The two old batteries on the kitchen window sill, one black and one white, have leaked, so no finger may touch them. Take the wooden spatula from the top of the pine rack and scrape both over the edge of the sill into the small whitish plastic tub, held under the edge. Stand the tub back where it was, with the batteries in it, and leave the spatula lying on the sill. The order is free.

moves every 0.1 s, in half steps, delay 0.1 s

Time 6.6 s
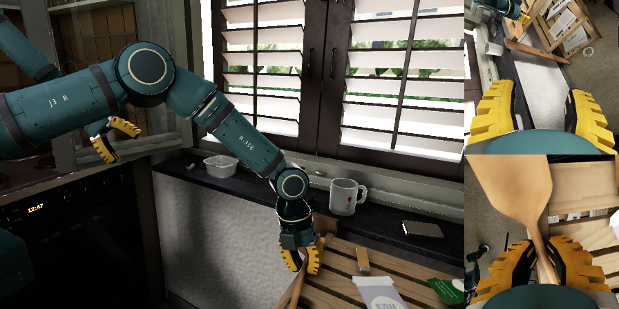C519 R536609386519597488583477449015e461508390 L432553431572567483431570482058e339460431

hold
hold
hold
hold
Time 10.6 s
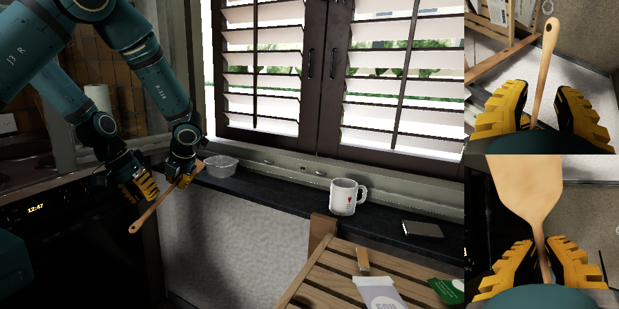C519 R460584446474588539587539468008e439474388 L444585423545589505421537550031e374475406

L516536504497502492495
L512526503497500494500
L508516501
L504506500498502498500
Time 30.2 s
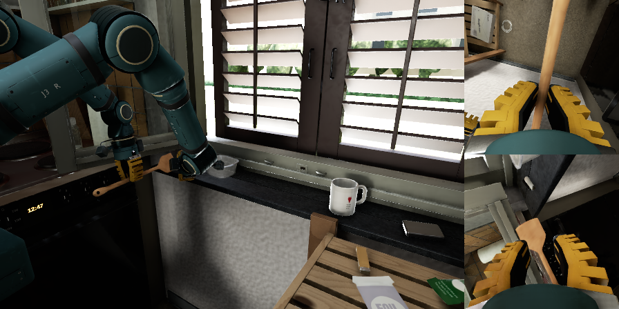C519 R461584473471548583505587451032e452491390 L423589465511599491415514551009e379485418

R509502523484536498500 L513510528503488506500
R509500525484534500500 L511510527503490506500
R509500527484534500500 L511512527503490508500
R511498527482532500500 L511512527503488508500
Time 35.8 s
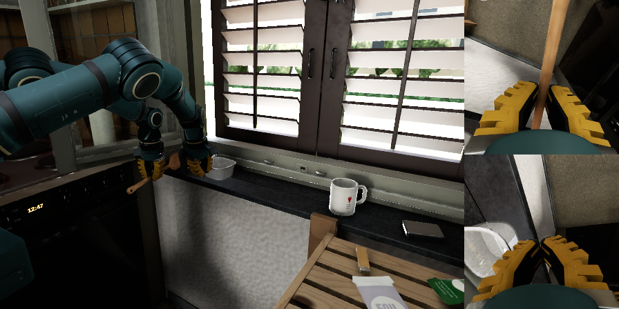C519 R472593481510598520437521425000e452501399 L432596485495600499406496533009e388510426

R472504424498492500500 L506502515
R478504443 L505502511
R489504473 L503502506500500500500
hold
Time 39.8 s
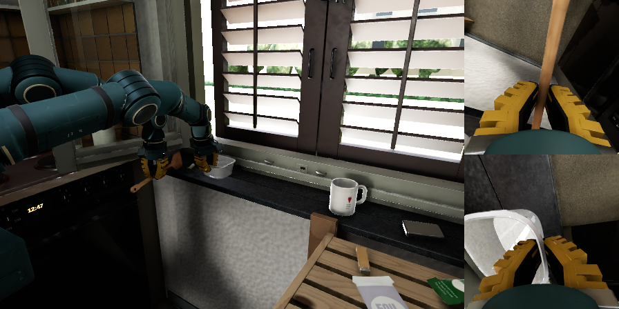C519 R478593499511598518435521427001e446520414 L433596488494600499406494533009e388513428

hold
R500498500
hold
hold
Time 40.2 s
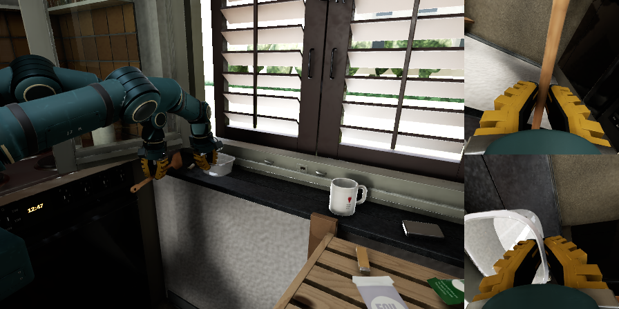C519 R477592499511598518435521427001e446519413 L433596488494600499406494533009e388513428

R499500494
R496500485500498500500 L500500502
R491500471 L502500502
R485500454500496500500 L502500502
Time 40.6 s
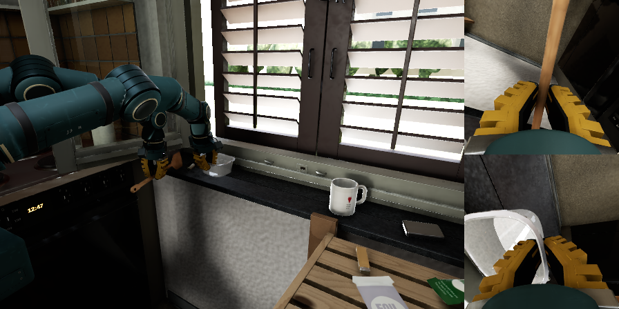C519 R477592497511598519436521426001e448516411 L433596488494600499406494533009e388513428

R478500441500496500500 L504500504
R477500435500496500500 L503500506500500502500
R475500435500496502500 L503500508
R477500435498496502500 L503500508
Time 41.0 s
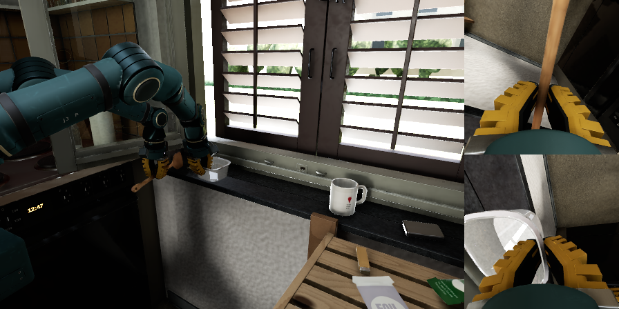C519 R472592485510598519438522425001e452504401 L434597489493600499406494533009e388515430

R477502433498496500500 L503500508502500500500
R477502435500496500500 L503500506
R479504437500496500500 L503500506502500502500
R482508444500496500500 L503500506
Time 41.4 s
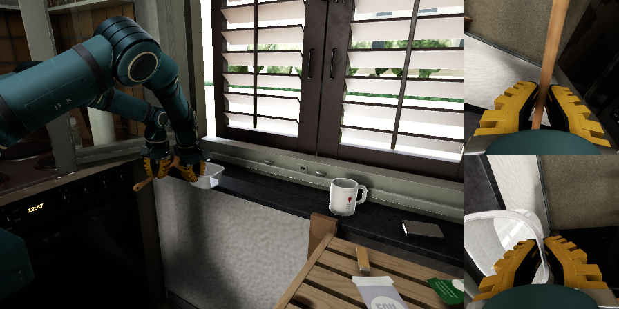C519 R468593471510598519440521423001e453494393 L435597491493600500406493533009e388517431

R487524454 L505500509
R495542469498498502500 L503500508
R504556484 L505500509
R509566489 L505500509502500502500
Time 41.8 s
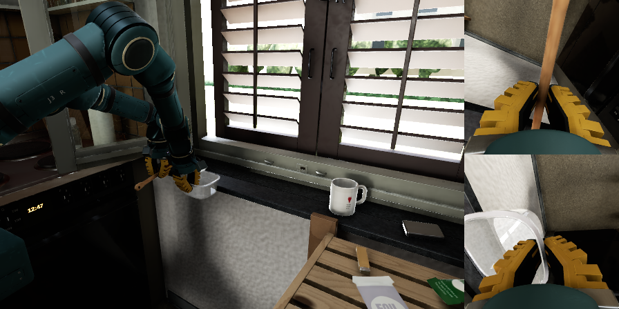C519 R465599463509598519441520422001e454495392 L435597492492600500406492533009e388519433

R511566493 L505500509
R511564495 L503500508
R512554499 L503500508
R513542506 L503500508500500502500
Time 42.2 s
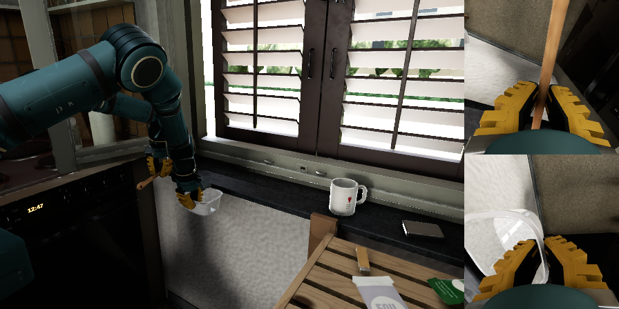C519 R468612461509598519442520421001e456504396 L436597494491600501406491533009e387522434

R518522516 L503500506
R520510522 L503500506
R519500526 L504500504
R515498524 L502500504
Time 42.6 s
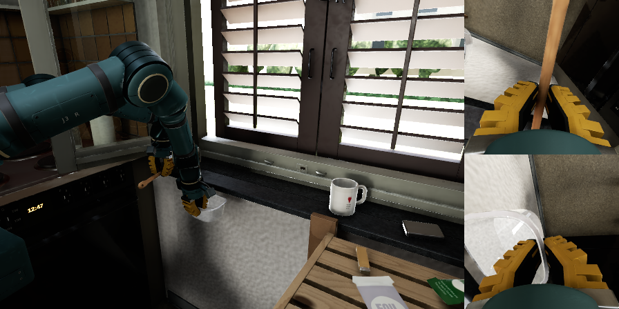C519 R471617465509598518441520421001e457509397 L437597496490599501406490533009e387524436

R512498517 L502500502502500500500
R507500509502500498500
L502500500
hold
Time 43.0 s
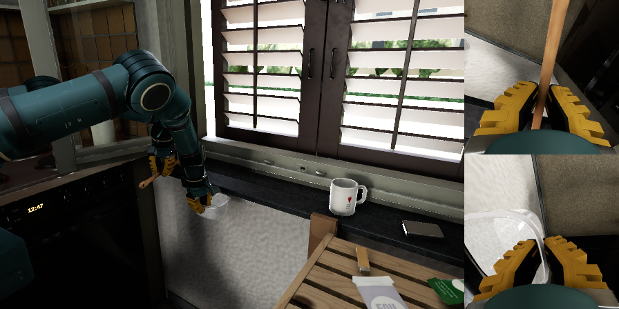C519 R474617468509598519442521422001e457511398 L437597496490599501406490533009e387525437

hold
hold
L502498498
L506498497
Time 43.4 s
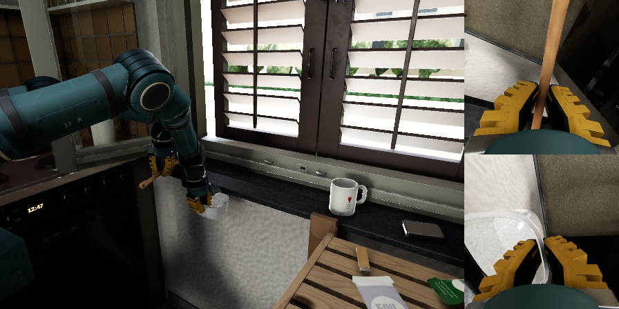C519 R474617468509598519442521422001e457511398 L437597496490599501406490533009e387525437

L513500495500502500500
L517502494500504500500
L516500498500510500500
L510500501498518498500
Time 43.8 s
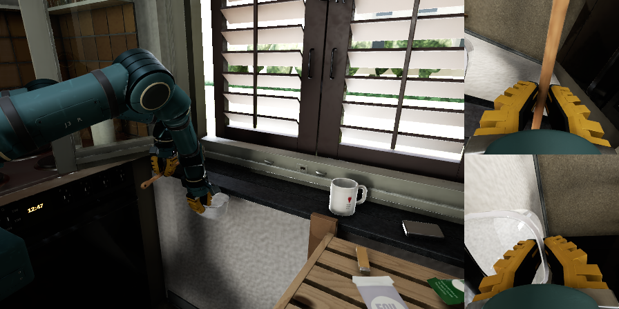C519 R474617468509598519442521422001e457511398 L440597495490599502407490535009e386528437

L506500505498526498500
L504500504498530496500
L504500504498532496500
L504498504498532498500
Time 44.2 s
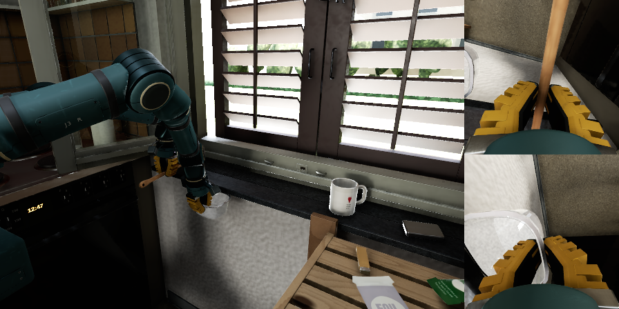C519 R474617468509598519442521422001e457511398 L441597496492600502415492552009e386528438

L506500505498530498500
L506500503498530498500
L506500501498530498500
R500500500 L508498499498528498500
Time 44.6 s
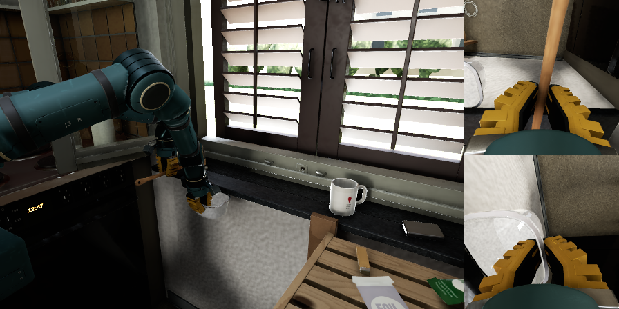C519 R474617468509598519442521422001e457511398 L442597497494600502429494570009e385528440

L508500499498528498500
L508500499498528498500
L510500497500528498500
L511500495502526500500
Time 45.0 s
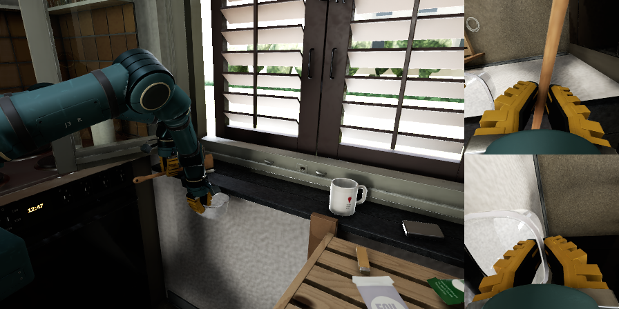C519 R474617468509598519442521422001e457511398 L444597496496600502444496583009e385529440

L509500493502526502500
L509500495502524502500
L506498497502518500500
L504498498502512500500
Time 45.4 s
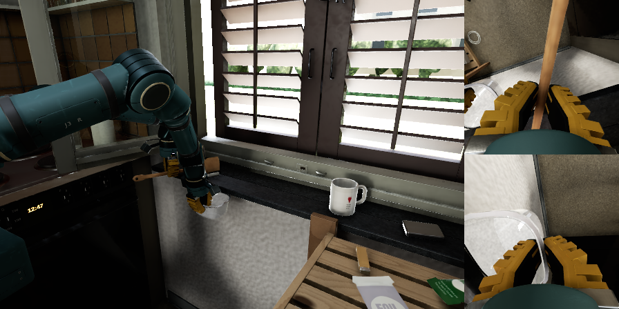C519 R474617468509598519442521422001e457511398 L446597495495600504460494591009e385531440

L502498498
hold
hold
hold
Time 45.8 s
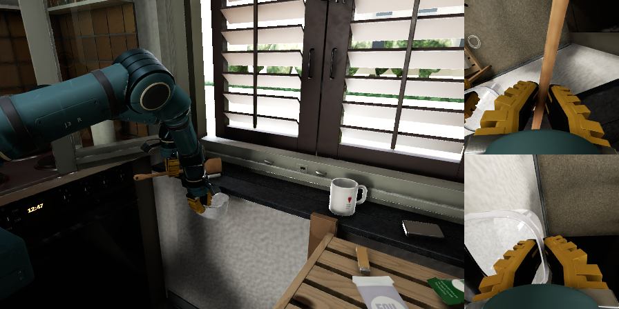C519 R474617468509598519442521422001e457511398 L446597495495600505463494593009e385530439

L500500500500502500500
L502500498502508500500
L504500496502516500500
L507498495502522500500
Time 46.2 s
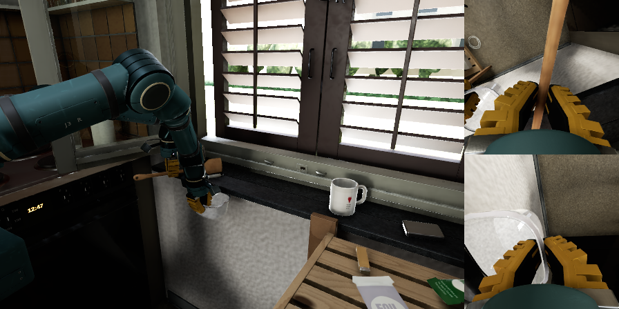C519 R474617468509598519442521422001e457511398 L447597495495600506467493594009e386530439

L504500496502524500500
L506500497504526500500
L507500495504526500500
L507500495504524500500
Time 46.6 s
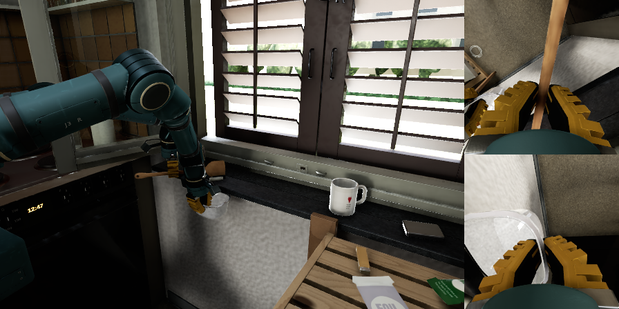C519 R474617468509598519442521422001e457511398 L448597494496600509484491598009e387528437

L504500496502524500500e506494487
L504500496502524500500
L503500494502522500500
L503498492502518498500
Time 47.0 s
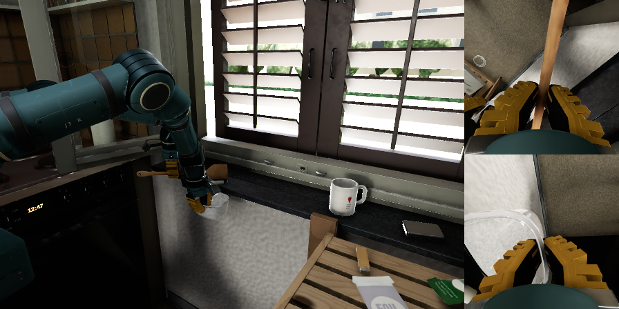C519 R474617468509598519442521422001e457511398 L449597493497599511501489599009e388526435

L502498486
L500498480502504500500
L499500476
L496500477
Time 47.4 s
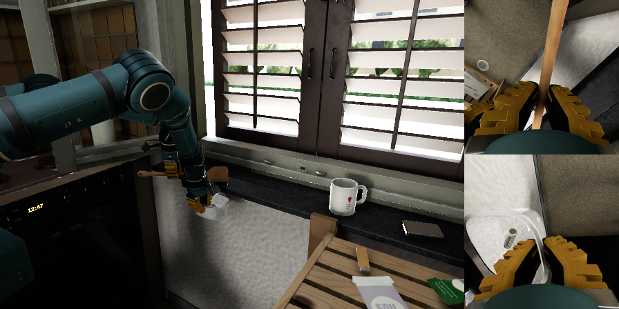C519 R474617468509598519442521422001e457511398 L449597490499599512508488599009e389521431

L498498482
L499500488
hold
hold
